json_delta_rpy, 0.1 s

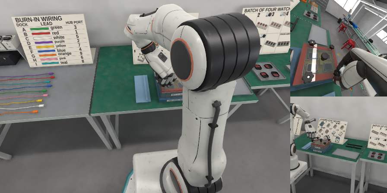R 494 3 122, -1 0 -100, -59 -81 1, 14, tips 21 43 177, 22 92 178, 9 64 89, -14 61 79, -31 59 73. Base. Head -6 54. Camera 14 149 673, 59 -6 -81, -10 -99 0

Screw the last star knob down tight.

{"arm": {"grip": 0.11, "thumb": {"thumb_x": -0.1, "thumb_y": -0.9, "thumb_z": 0.1}, "index": {"index_x": 0.0, "index_y": 0.9, "index_z": 0.3}}}
